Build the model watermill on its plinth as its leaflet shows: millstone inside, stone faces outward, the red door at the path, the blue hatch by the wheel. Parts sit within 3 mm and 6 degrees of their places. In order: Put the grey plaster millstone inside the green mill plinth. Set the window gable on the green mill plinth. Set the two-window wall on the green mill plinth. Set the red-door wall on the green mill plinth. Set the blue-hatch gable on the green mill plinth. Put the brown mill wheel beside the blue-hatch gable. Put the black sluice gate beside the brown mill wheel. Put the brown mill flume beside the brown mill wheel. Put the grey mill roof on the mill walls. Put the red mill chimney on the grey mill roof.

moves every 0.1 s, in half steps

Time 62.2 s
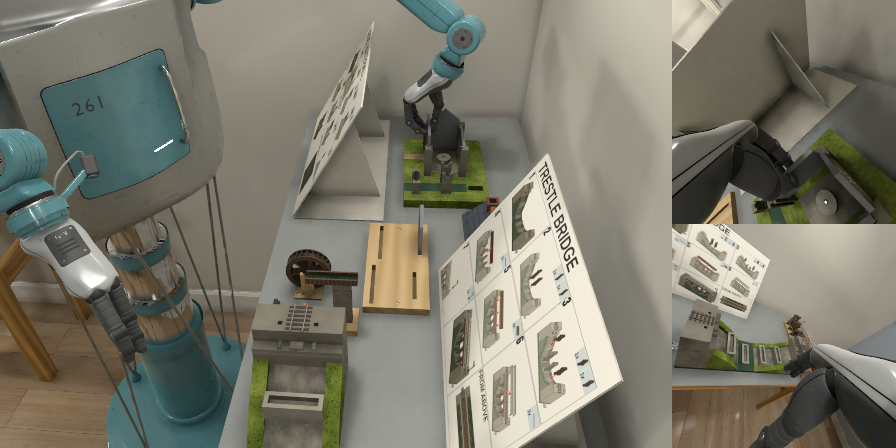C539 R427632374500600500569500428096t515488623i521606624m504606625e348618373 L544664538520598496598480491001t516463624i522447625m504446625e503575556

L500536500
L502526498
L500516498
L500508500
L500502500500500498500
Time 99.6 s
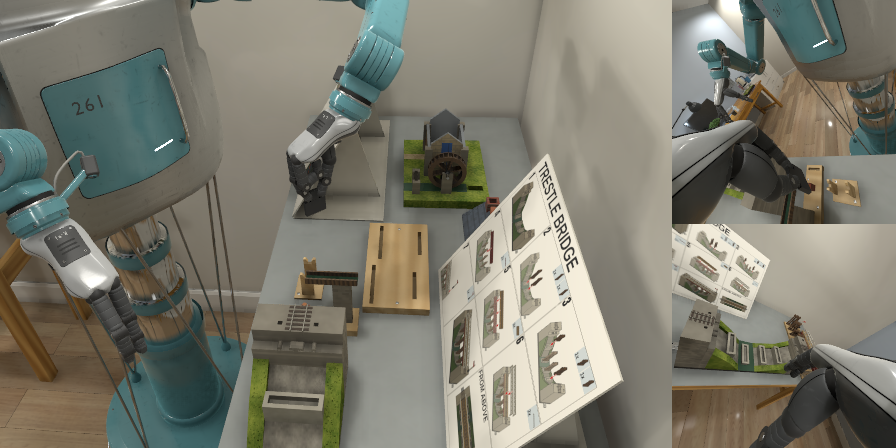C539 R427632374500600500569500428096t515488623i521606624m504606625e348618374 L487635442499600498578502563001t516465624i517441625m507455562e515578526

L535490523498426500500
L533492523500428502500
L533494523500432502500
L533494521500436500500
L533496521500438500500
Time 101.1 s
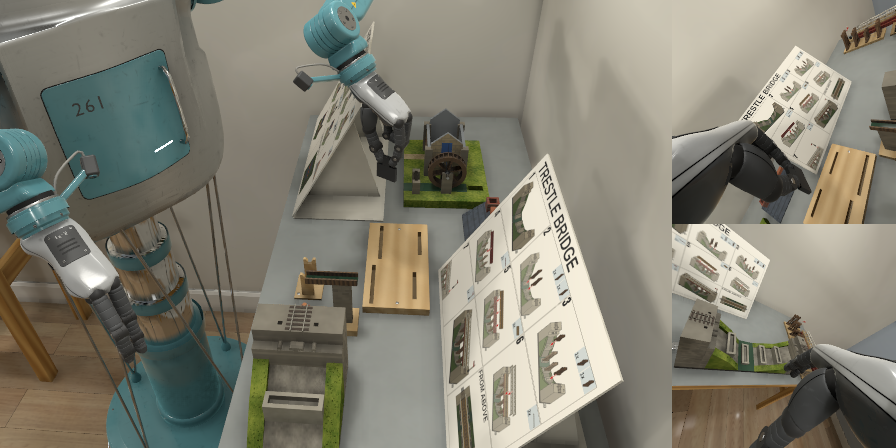C539 R427632374500600500569500428096t515488623i521606624m504606625e348618373 L518633462503600499413504550001t516465624i517441625m507455562e509576547

L536516543502422500500
L532520549502422500500
L530524553502422500500t503484495e511506476
L526530557502422500500
L525534563502422500500
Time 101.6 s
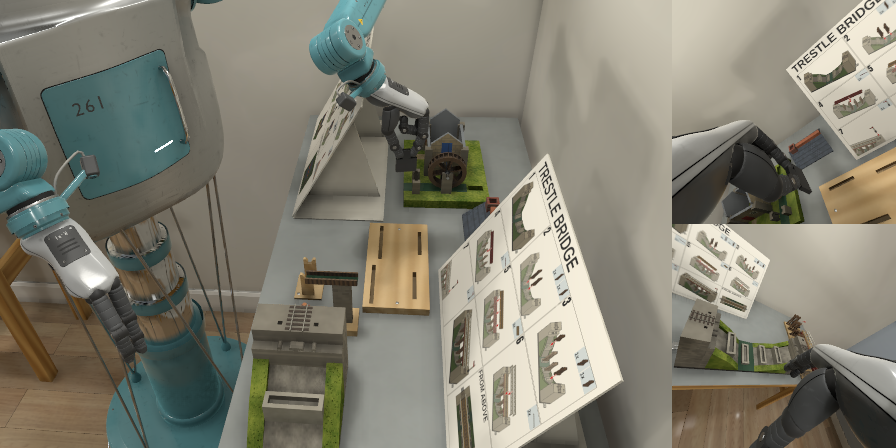C539 R427632374500600500569500428096t515488623i521606624m504606625e348618373 L526638475504600501402504481002t516465624i517441625m507455562e511578541

L521538567502422500500
L519542571502422500500
L517544573502424500500
L517546575502424500500
L517548577500422500500
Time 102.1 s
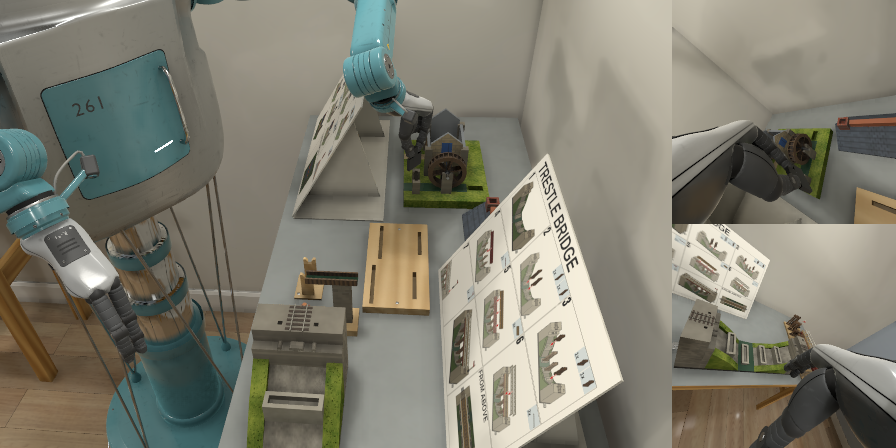C539 R427632374500600500569500428096t515488623i521606624m504606625e348618373 L532649494501600504438504422002t516465624i517441625m507455562e510582541

L515548579500424500500
L515544573502428500500
L513544566502436500500e496502506
L510546546500454500500
L507544526500474500500
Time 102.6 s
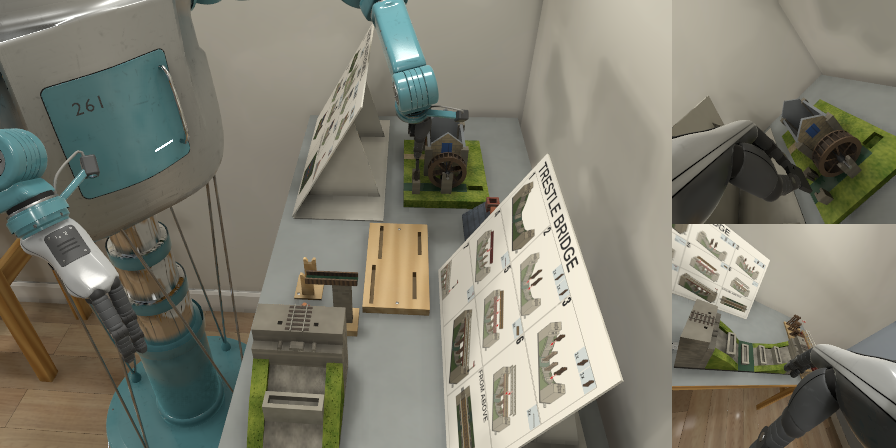C539 R427632374500600500569500428096t515488623i521606624m504606625e348618374 L535662512499600505494504400002t517465624i517441625m507455562e509584543

L502530510500490500500
hold
hold
hold
hold
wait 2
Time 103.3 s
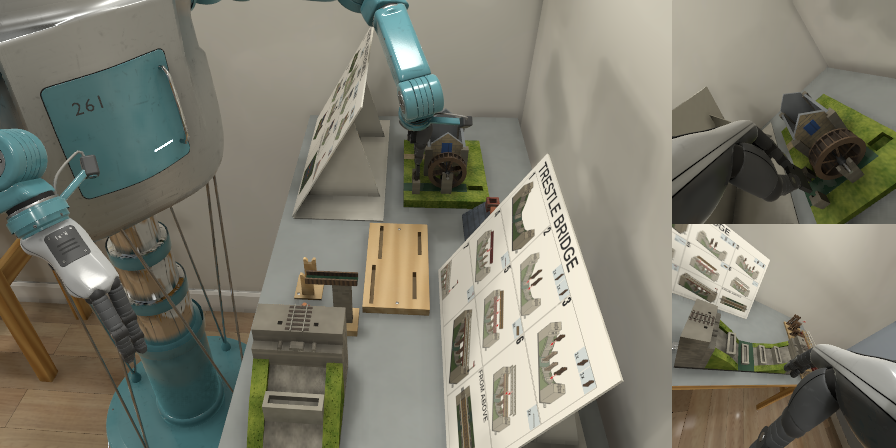C539 R427632374500600500569500428096t515488623i521606624m504606625e348618374 L536665513498600505498505400002t517465624i517441625m507455562e509585542

L498502500500504500500
L498504500500510500500
L498506500500512502500
L498508498
L500510498
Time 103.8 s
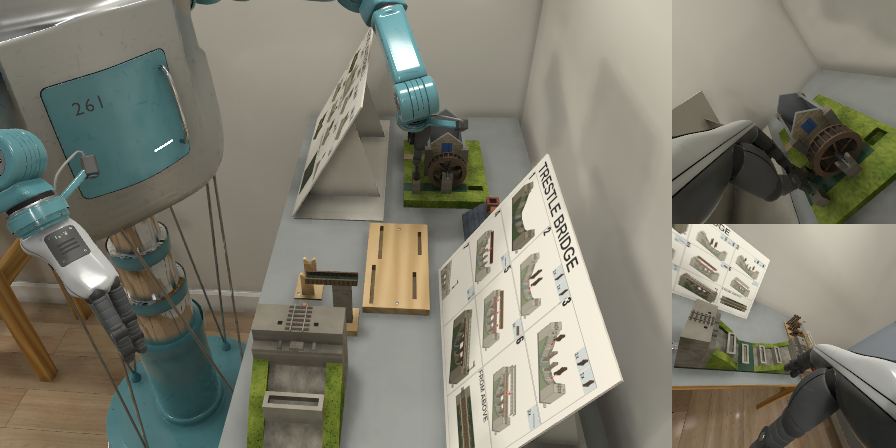C539 R427632374500600500569500428096t515488623i521606624m504606625e348618374 L535667513498600505492504400002t517465624i517441625m507455562e509586543

L500510500
L500510500
L500510500
L500508500
hold
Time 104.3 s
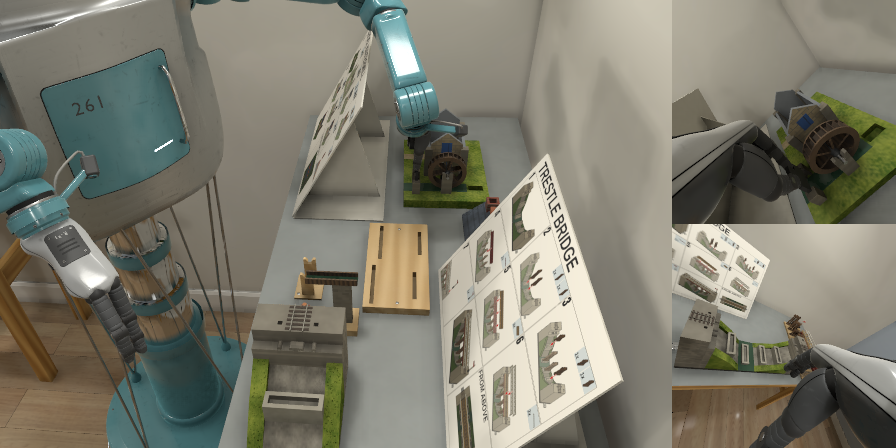C539 R427632374500600500569500428096t515488623i521606624m504606625e348618374 L535669513498600505492504400002t517465624i517441625m507455562e509587542

hold
L500500500
hold
L500504500
L500516500
L500530500
L500530500
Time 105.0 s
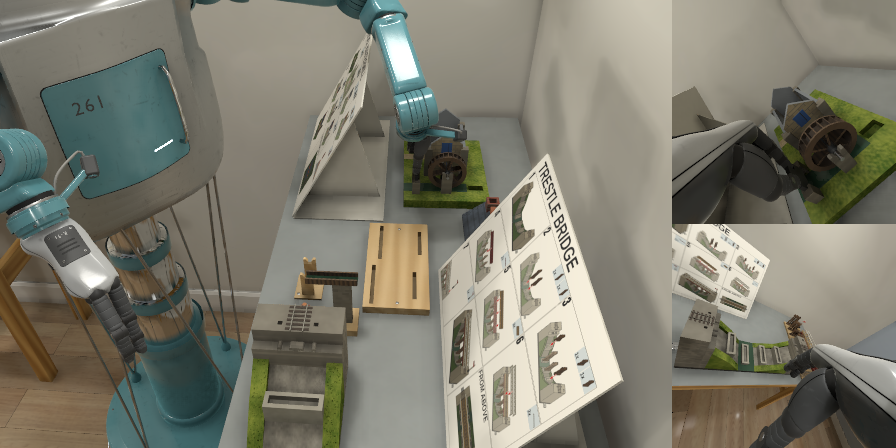C539 R427632374500600500569500428096t515488623i521606624m504606625e348618374 L535673513498600505492504400002t517465624i517441625m507455562e509588541

L500520502498500498500
L500510500
hold
hold
Lt501489497i501512496
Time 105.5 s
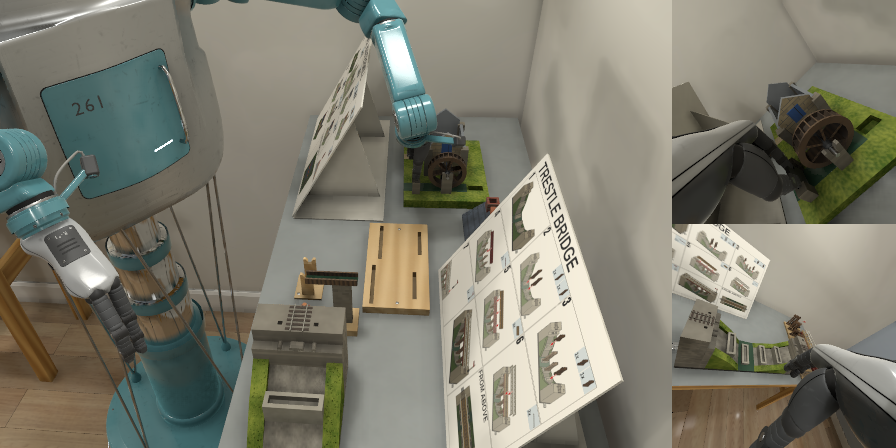C539 R427632374500600500569500428096t515488623i521606624m504606625e348618374 L535675513499600504492504400001t517464624i517441625m507455562e509589540

Lt500496499i500504499
Lt500501500i500499500
Lt500502500
Lt500503500i500499500
L500500500t500504500i500498500
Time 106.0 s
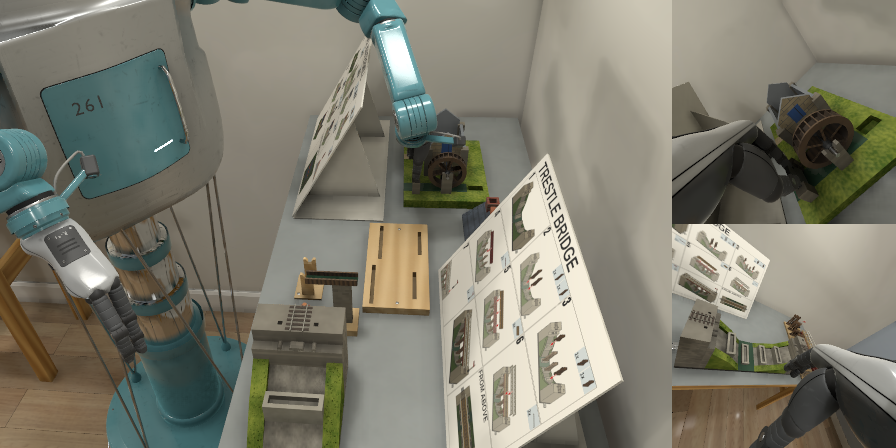C539 R427632374500600500569500428096t515488623i521606624m504606625e348618374 L535675513499600504492504400003t517465624i516439626m507455562e509589540

Lt500505500
Li500497500
Lt500505501i500499500
Lt500505501
Lt500505501i500501500
hold
L500498500
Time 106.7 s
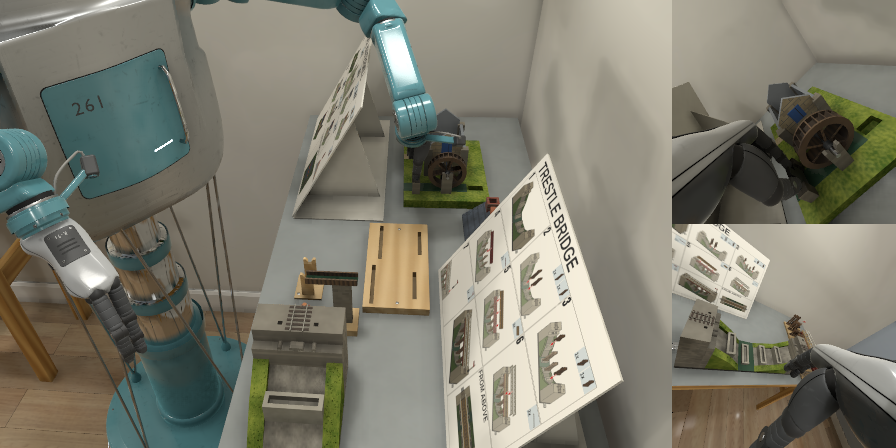C539 R427632374500600500569500428096t515488623i521606624m504606625e348618374 L535675513499600504492504400008t517469624i516437626m507455562e509589540

L500476498t500504501
L500450494500504500500
L499436480500522500500t499500500m500500502
L500438462502544500500t499500500i499497500m500501507
L502452448502560500500t499504500i499493500m500501505
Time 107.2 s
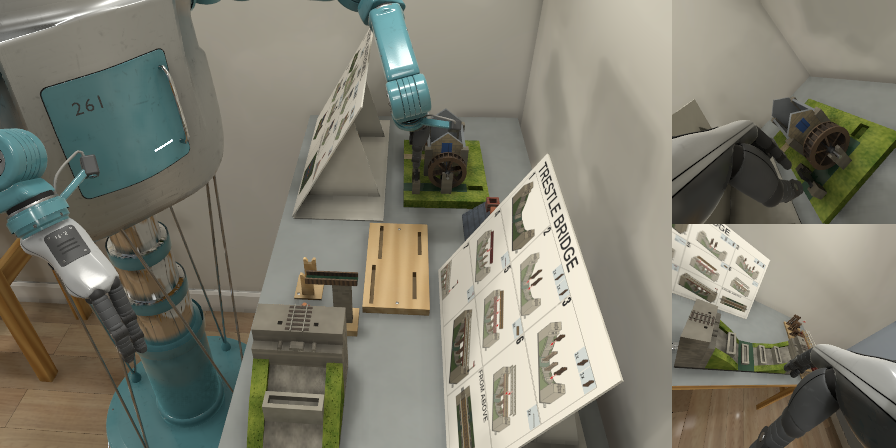C539 R427632374500600500569500428096t515488623i521606624m504606625e348618374 L535663509499600504476504403011t516472625i516437626m507455565e509585543

L502468440500568500500m500501507
L499474436500572500500m499499504e506488494
L499474434500572500500m500500502
L501474434498572500500m500500502
L499476436498572500500m500500502
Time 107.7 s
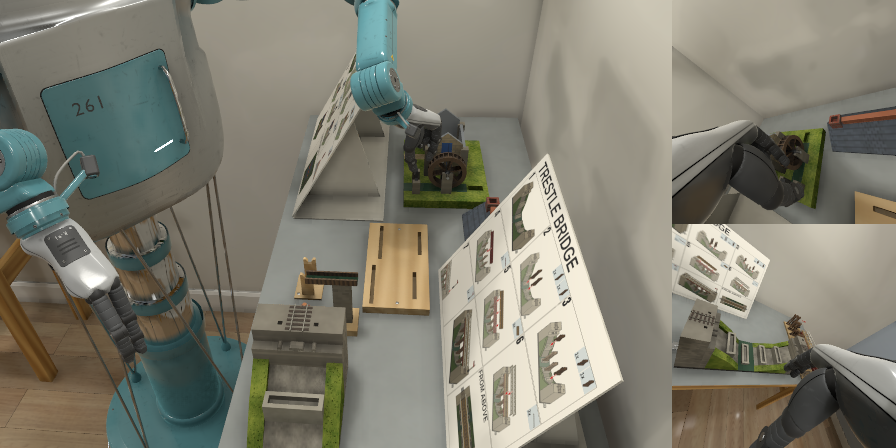C539 R427632374500600500569500428096t515488623i521606624m504606625e348618373 L535656494502600504426504433018t515476625i515430626m506456571e510582542

L497476434500572500500
L493476430500574500500m500500502
L489478424498574500500
L485480423498572500500
L479482417498572500500
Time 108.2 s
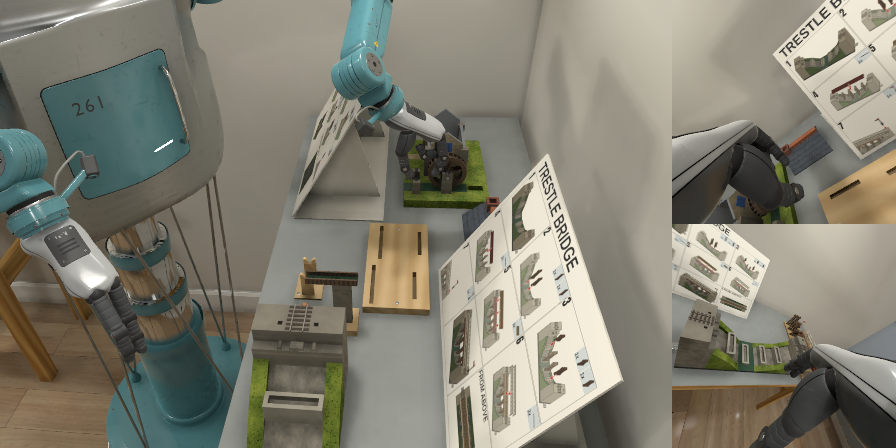C539 R427632374500600500569500428096t515488623i521606624m504606625e348618373 L533649473504600502400504500018t515476625i515430626m507456574e510581542

L473484415498572500500e507490486
L465488415500572502500
L457494418500572502500
L449502420498572502500
L441506422498572502500
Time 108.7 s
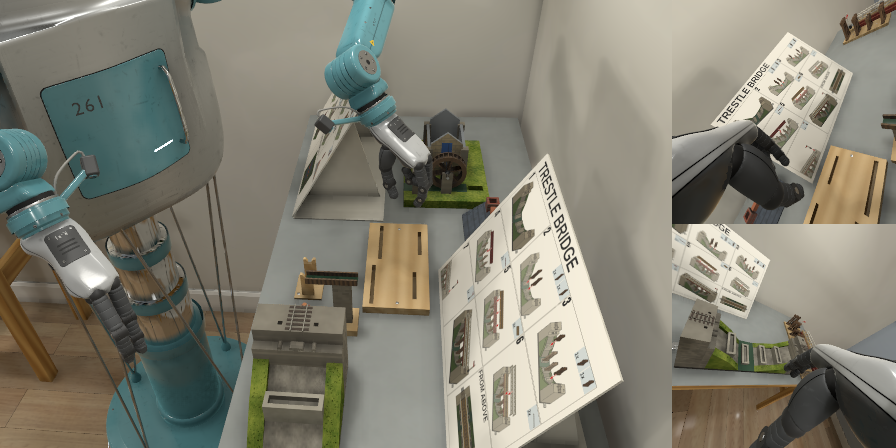C539 R427632374500600500569500428096t515488623i521606624m504606625e348618374 L523647451503600499421503562018t515476625i515430626m507456574e512580537

L435510425498572502500
L431512427498574500500
L429512427500574500500e512502445
L429514427500572502500e513496435
L435512433500566502500e511494431
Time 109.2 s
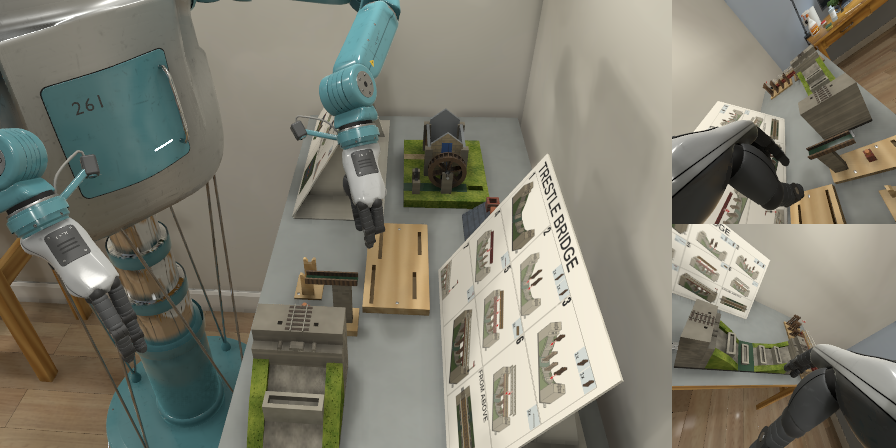C539 R427632374500600500569500428096t515488623i521606624m504606625e348618374 L504650431502600498477503597018t515476625i515430626m507456574e515581524

L444512442500558502500e507494434
L462520459500540502500e504498450
L479528477500522500500
L492522490500510500500
hold
